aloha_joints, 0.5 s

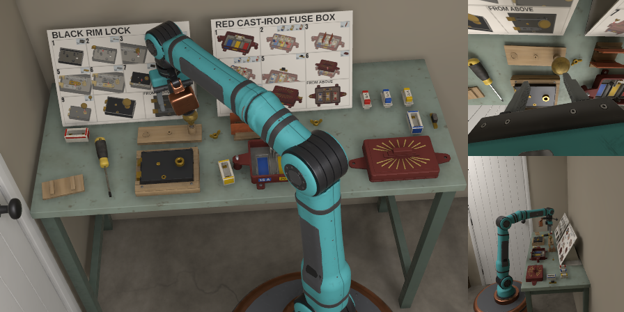R joints -59 4 91 2 89 -156, 378 539 155, -6 -4 -100, 58 -82 -1, 66. Camera -770 -70 1521, 58 22 -78, 31 -95 -4
[-1.027, 0.070, 1.582, 0.035, 1.552, -2.730, 0.60]

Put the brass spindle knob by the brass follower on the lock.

[-0.986, 0.023, 1.678, -0.007, 1.439, -2.772, 0.60]
